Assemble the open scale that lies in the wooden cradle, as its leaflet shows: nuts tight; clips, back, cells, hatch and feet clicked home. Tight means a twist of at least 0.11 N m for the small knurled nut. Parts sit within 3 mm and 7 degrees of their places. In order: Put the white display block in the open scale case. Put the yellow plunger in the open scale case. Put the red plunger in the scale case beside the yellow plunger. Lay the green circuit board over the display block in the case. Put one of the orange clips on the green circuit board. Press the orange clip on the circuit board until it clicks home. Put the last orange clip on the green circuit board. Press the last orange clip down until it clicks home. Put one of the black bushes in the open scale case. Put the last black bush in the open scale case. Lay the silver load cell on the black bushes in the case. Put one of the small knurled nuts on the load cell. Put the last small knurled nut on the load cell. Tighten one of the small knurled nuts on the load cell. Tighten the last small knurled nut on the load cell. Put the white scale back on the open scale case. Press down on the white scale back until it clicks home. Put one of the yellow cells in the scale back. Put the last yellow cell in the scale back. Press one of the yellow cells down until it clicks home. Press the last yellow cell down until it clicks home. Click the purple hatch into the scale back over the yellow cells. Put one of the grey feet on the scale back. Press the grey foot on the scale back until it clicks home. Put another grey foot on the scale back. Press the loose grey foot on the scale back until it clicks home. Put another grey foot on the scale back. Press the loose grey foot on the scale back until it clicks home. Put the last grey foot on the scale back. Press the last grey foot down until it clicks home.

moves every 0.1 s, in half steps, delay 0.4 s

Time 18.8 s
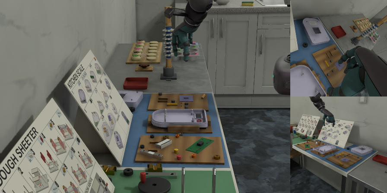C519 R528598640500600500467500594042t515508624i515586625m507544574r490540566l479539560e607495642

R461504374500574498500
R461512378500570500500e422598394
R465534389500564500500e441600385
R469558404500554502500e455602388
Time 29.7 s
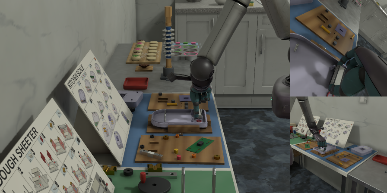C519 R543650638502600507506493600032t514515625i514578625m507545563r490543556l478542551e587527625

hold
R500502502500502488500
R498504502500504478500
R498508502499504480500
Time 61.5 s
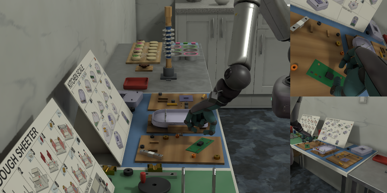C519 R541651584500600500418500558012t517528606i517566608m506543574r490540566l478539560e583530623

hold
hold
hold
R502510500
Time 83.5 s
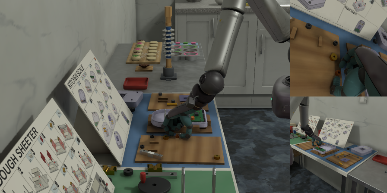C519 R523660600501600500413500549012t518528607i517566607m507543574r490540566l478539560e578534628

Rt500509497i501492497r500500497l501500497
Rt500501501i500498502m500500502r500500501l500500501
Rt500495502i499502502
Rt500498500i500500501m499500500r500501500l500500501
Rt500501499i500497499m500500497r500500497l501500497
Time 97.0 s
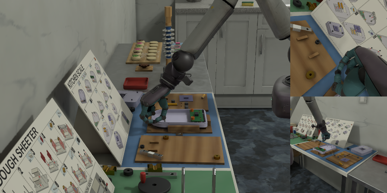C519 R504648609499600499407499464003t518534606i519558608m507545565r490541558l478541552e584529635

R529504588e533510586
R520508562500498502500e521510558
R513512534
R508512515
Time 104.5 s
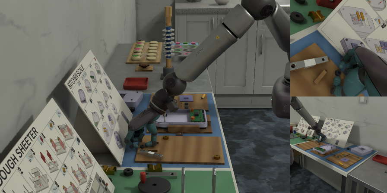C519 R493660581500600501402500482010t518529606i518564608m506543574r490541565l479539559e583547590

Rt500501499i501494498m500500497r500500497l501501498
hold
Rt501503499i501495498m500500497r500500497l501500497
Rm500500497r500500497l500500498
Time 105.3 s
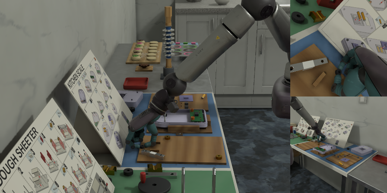C519 R493661581501600501402501482004t518532605i518560607m506543571r490541563l479539557e583547590

R502486502t500503499i501496498m500501498
R503466505r499501499l500501499
R507448509500502502500i500496499m500501499r499501499
R515434531500508502500
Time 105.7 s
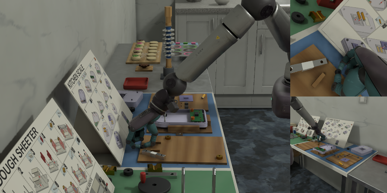C519 R493661581500600501402501482002t518534605i518558607m507543567r490541559l479539554e583547590

R528434555500514502500
R539446587500520502500
R549466611499526504500e526442553
R557482627499530504500e514440575
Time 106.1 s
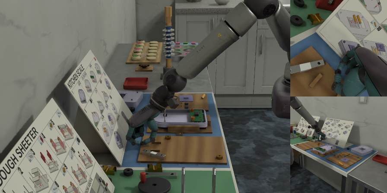C519 R494656582500600501402500483002t518534606i519558607m507544565r490542558l479541553e586545589

R560492633499532504500
R560498633499532504500
R558502629502530502500e498452627
R551502611502526502500e500466611
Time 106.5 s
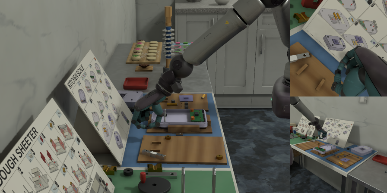C519 R499647594499600500400499493002t518534606i518558608m507545564r490542558l478541552e592536593

R543504588502520502500e501480581
R529510557500514502500e495492556
R517514531
R508510513
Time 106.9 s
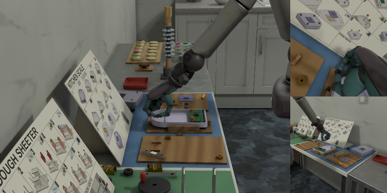C519 R508646616496600500401496511002t518534606i518558608m507545564r490542558l478541552e592526613

hold
hold
hold
R502500502500500502500
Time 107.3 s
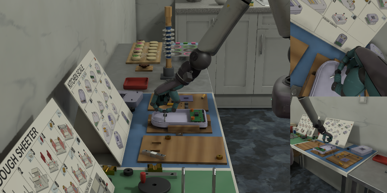C519 R513648627495600501402495521002t518534606i518558608m507545564r490542558l478541552e592524625

R504502503
R504504503
R504508503
R502512500
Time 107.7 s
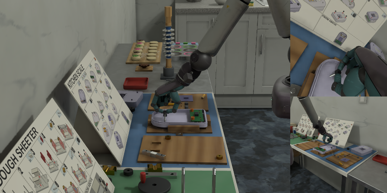C519 R514649628495600501402495521002t518534606i518558608m507545564r490542558l478541552e592524626

R502518500
R502526500
R502530500
R502528502
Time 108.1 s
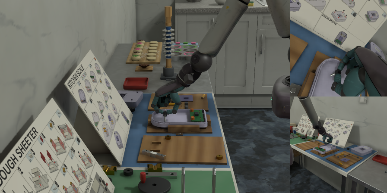C519 R514650628495600501402495521002t518534606i518558608m507545564r490542558l478541552e591524628

R502522502
R502512500
hold
hold
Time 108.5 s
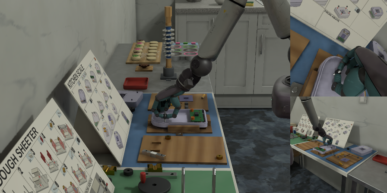C519 R514654628495600501402495521002t518534606i518558608m507545564r490542558l478541552e587526630

hold
Rt500502499
Rt500501500i500499500
Rt500499500i500501500
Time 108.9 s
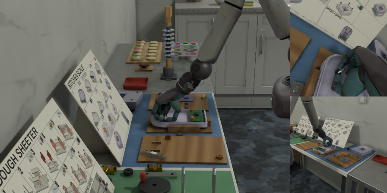C519 R514657628495600501402495521002t518534606i518558608m507545564r490542558l478541552e585528632

Rt500496500i500503500
Rt500495500i500505499
Rt499493501i499507499m500499504r500498503l500498502
Rt499497501i499505500m500500506r500497504l501498503
Rm500500506r500499506l500499505
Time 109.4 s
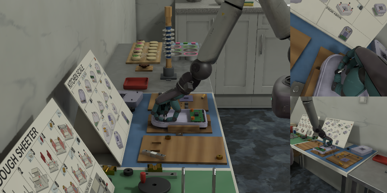C519 R514657628495600501402495521004t518533606i518559608m507545564r490542558l478541552e585528632

Rt500501500m500500505
R502496502m500499504r500501503l500500503
R502494502r500500502
R502480502l501500501
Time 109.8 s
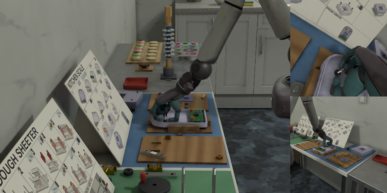C519 R514657628495600501402495521013t517527607i517566608m507544569r490540561l479539555e585528632

R502468498500498502500r500500501l501500501
R501456482500490500500
R498452463500480500500
R493458430500462498500
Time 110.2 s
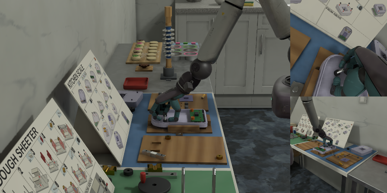C519 R514656628495600501402495521012t517528607i517566608m507543574r490540565l478539559e585528632

R489468403500448498500
R486482382501438496500
R486490374501434496500
R487496368501430496500
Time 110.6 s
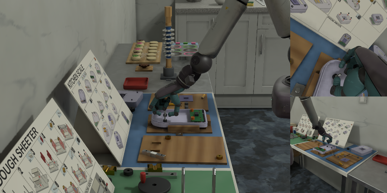C519 R513649624494600500401494514012t517528607i517566608m507543574r490540566l479539559e590525630

R487498368500430498500
R485496368500430498500
R485498368500430498500
R485502368500430498500
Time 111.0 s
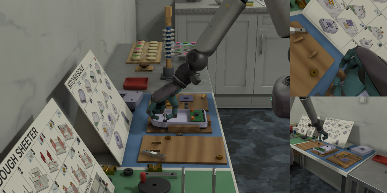C519 R511647605497600500402497479012t517528607i517566608m507543574r490540566l479539560e590525629

R486512372500434498500e450550460
R489526391500442498500e450554458
R491540416500456498500e452556458
R496546449500472500500e460548471
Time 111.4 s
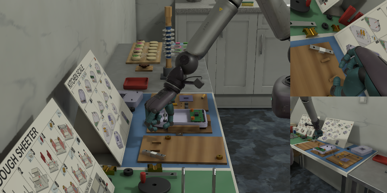C519 R508647582499600500419499442012t517528607i517566608m507543574r490540566l479539560e584529628

R498542473500486500500e470538483
R501528492
hold
hold
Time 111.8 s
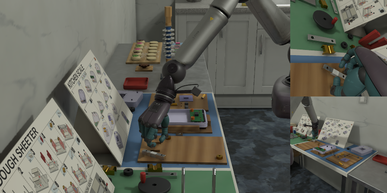C519 R506652565500600500441501419012t517528607i517566608m507543574r490540566l479539560e576537621

hold
R502510500
R502520500498498502500
R502524500
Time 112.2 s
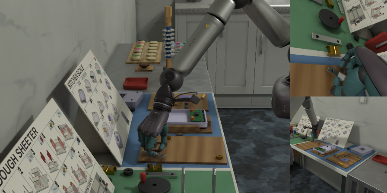C519 R505656563500600501444501417012t517528607i517566608m507543574r490540566l479539560e572542619

R502520502
hold
R502504500
hold
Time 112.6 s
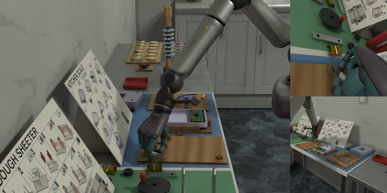C519 R505658562500600500445500417012t517528607i517566608m507543574r490540566l479539560e571543620

hold
Rt500505500i500495501
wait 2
Rt500502500i500495500
Ri500495500
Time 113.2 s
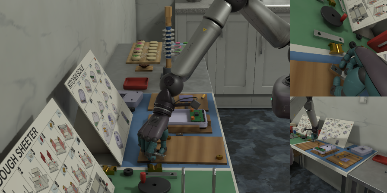C519 R505660562500600499445499417012t517528606i517566607m507543574r490540566l479539560e569545621

Rt500502500i500495500
Rt500499500i500499500
Rt500501499i500498499m500500499r500500499l500500499
R504502503t501504497i501496497m500500497r500500497l500500497
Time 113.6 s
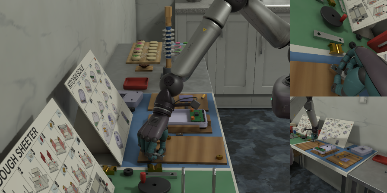C519 R505660562500600499445499416004t517533607i518560608m507543574r490540566l479539560e569545621

Rt501505497l501500497
Rt501505498i501494498m500500497r500500497
Rm500500497r500500497l501501498
R504498503m500500497l500500498
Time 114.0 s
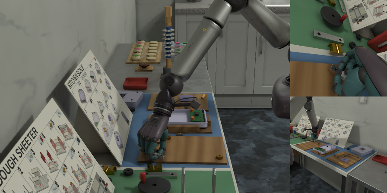C519 R505660562500600499445499416003t517532606i518558608m507543574r490540566l479539559e569545621

R504494503m500500497r500500497l500500498
R504480503m500500497l500500498
R501460504500502500500m500500497r500501497l500501498
R503442517500508500500
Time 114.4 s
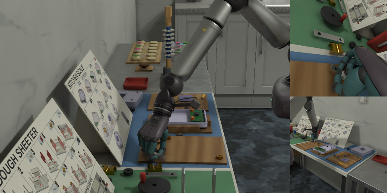C519 R505660562500600499445499417002t518534606i518558607m507543570r490540562l479539556e569545621

R506432539500518500500m500501498r500501498l500501498
R511438571500530500500
R515452600500542500500e552442533
R517470620500552500500m500501499r500501499l500501499e546450540
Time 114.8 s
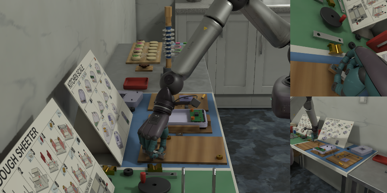C519 R505658563500600500445500417002t518534606i518557608m507543566r490540559l479540553e571543621

R517486632500558500500e542458541
R519494637502560500500e538466539
R519498637502560498500
R521498637502560498500
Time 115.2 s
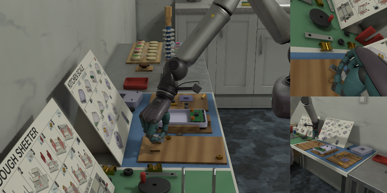C519 R506648572500600500433499426002t518534606i518557608m507544564r490541557l478541551e579534623

R521500637500558500500
R519500635500558500500
R519500633500558500500
R518502618502552498500
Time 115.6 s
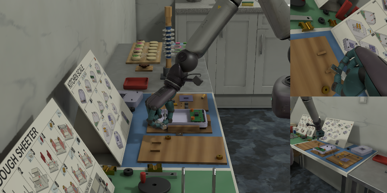C519 R509646594500600500412500452003t518534606i518557608m507545563r490542556l478542551e586527630

R515502598502542500500
R511506569500528500500
R508510542500516500500
R505512519500508500500
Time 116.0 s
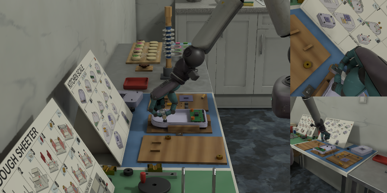C519 R512646617500600499401500485003t518534606i518557608m507545563r490542556l478542551e591524636

Re492504497
hold
hold
hold
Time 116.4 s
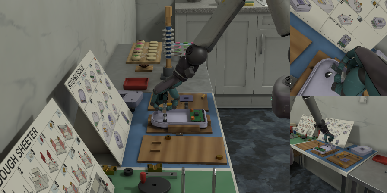C519 R514647630500600499400500504003t518534606i518557608m507545563r490542556l478542551e592523638

hold
R504500503506494503500
R504500503509490506500
R504500503
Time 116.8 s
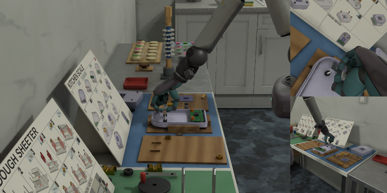C519 R514648631500600500400500506003t518534606i518557608m507545563r490542556l478542551e591524638

R502500500503496505500
R502504500
R502508500
R502516502
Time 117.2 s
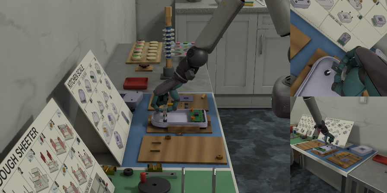C519 R514649631499600502400499503003t518534606i518557608m507545563r490542556l478542551e591524639

R502522500
R502526500
R502524500
R502518500
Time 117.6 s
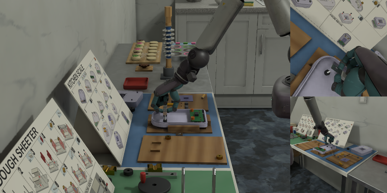C519 R514649631497600504400497502003t518534606i518557608m507545563r490542556l478542551e590524642

hold
hold
hold
hold
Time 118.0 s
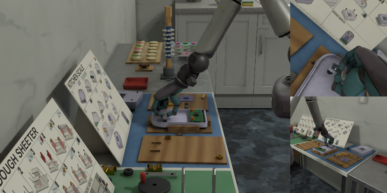C519 R514654631497600504400497502003t518534606i518557608m507545563r490542556l478542551e587527646

Rt500502499i501497498
Rt499500500i500499500
Rt500498500i500502500
Rt500495501i499504500
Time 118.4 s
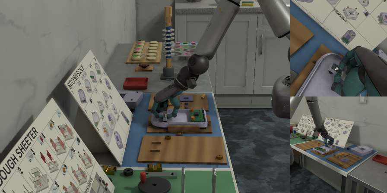C519 R514655631497600504400497502003t518534606i518557608m507545563r490542556l478542551e586528647

Rt500490501i499511500m500499503r500499502l500499501
Ri499510500m500499507r500497503l501497503
Rt499497499m500498507r500499506l501498505
Ri500502500m500500506r500500504
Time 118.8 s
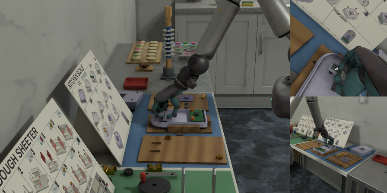C519 R514655631497600504400497502004t518533607i518558608m507545563r490542556l478542551e586528647

R502496502m500500504r500499503l500500502
Rm499500503r500500502l500500503
R502486502r500500502
R504474501m500500501r500500502l500500503
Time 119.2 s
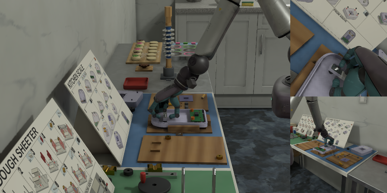C519 R514655631497600504400497502017t517524607i517569608m507544569r490540560l479539554e586528647

R509464491r500500502
R518460475
R531464448
R545472420498498500500r500500501
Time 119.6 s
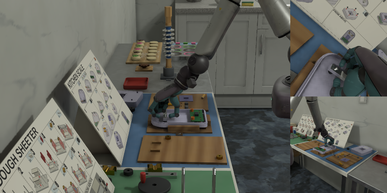C519 R513654631497600504400497502016t517525606i517569608m506543573r490540563l478539558e586528646

R558482400
R567492387498498498500
R570498381
R570498379498500498500
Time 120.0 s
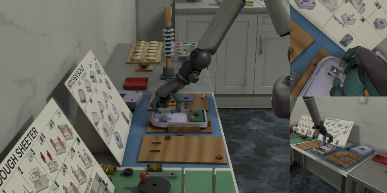C519 R516648627497600504400497502016t517525606i517569608m506543574r490540565l478539559e592523640

R570500379498500498500e518496448
R570498381498500498500
R570500379498498498500
R570500381
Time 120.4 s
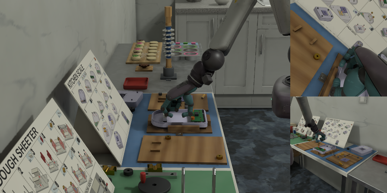C519 R525646609498600503400498501016t517525606i517569608m506543574r491540566l478539559e597520631

R570502381496498497500
R570506381
R564518391
R555534408498500498500
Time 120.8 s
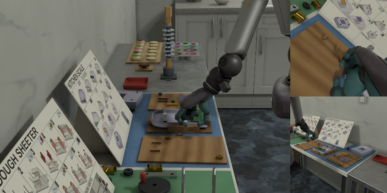C519 R537646589499600502400499501016t517525606i517569608m506543574r491540566l478539559e599520623

R539546435
R522548463
R510538485
R505522497
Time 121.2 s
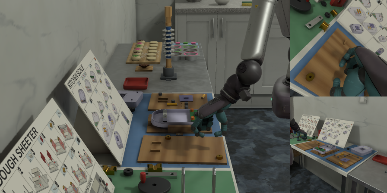C519 R548648569500600501400500500016t517525606i517569608m506543574r491540566l478539559e599522615

hold
hold
hold
R502510500
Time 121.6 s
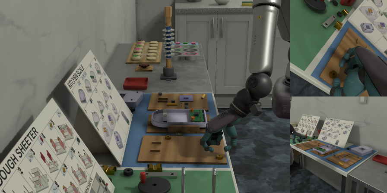C519 R553655560501600501400501500016t517525606i517569608m506543574r491540566l478539559e594528607

R502520500498498502500
R502524500
R502518500
R502510502500500502500
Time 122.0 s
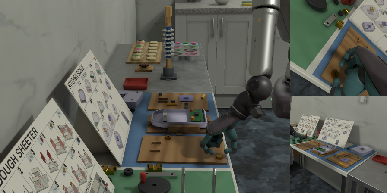C519 R553656560501600500400501500016t517525606i517569608m506543574r491540566l478539559e593528606

R502504502
hold
Ri499500500
hold
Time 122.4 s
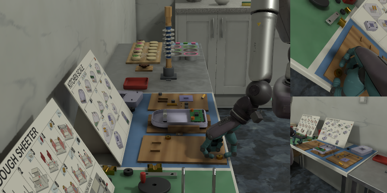C519 R553660560500600500400500499016t517525606i517569608m506543574r491540566l478539559e592530604

hold
Rt501505500i501495500
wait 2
Ri500496500
Ri500496500
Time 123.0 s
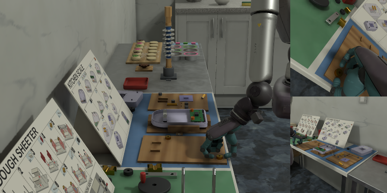C519 R553660560499600500400499499016t517525606i517569607m506543574r491540566l478539559e592531604

Rt500502501i500496501
Rt500503500i501496500
Rt500500499i500499500
Rt500502498i500498498m500500498r500501498l501500498
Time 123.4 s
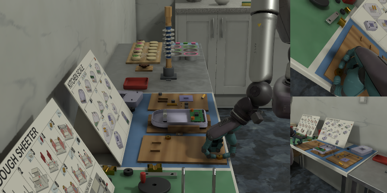C519 R553660560500600500400500499008t518530606i518563607m506543574r491540566l478539559e592531604

Rt500503498m500500497r500500497
Rt501504499i501497499m500500497l501500497
Rm500500497r500500497
R502496500m500500497r500500497l500500498
